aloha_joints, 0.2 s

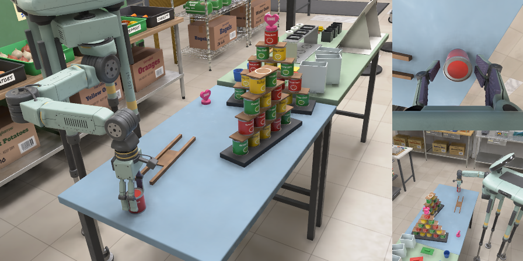R joints 64 92 -91 101 -88 89 -8, 722 -123 45, 0 0 -100, 70 -72 0, 76. Torso joints 606. Base. Camera 1637 -418 769, -76 43 -48, 53 84 -8
[1.124, 1.603, -1.583, 1.763, -1.540, 1.557, -0.132, 0.63, 0.606, 0.000, 0.000, 0.000]

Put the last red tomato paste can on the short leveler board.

[1.124, 1.604, -1.584, 1.763, -1.541, 1.556, -0.132, 0.30, 0.606, 0.000, 0.000, 0.000]
